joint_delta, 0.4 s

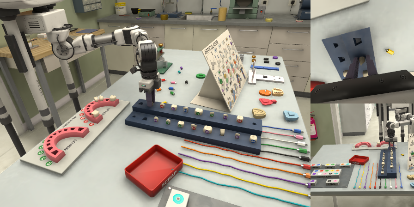R joints -19 96 88 93 -96 -92 -58, 723 -252 67, 0 1 -100, 28 96 1, 22. Torso joints 619. Base. Camera 854 -1025 531, -12 85 -52, 99 12 -5

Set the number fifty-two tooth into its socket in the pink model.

R500505493498495493500478
